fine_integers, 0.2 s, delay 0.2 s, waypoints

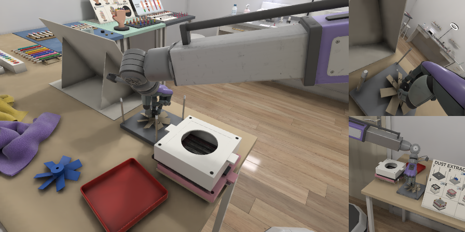R 731 50 816, 0 0 -100, 14 -99 0, 15, tips 22 32 121, 24 64 123, 5 60 122, -8 28 66, -17 31 58. Base. Camera 391 517 1216, 40 -71 -58, -85 -52 5
73115,4955,81617,31303,2135,-35,1485,2230,3212,12110,2382,6361,12300,485,6033,12155,-779,2795,6610,-1668,3055,5782,0,0,0

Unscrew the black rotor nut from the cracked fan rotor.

73093,4876,81638,30625,6942,22,16,1302,5733,10996,2108,4591,11799,569,4956,11721,-775,2904,6361,-1671,3061,5659,-2,-1,0
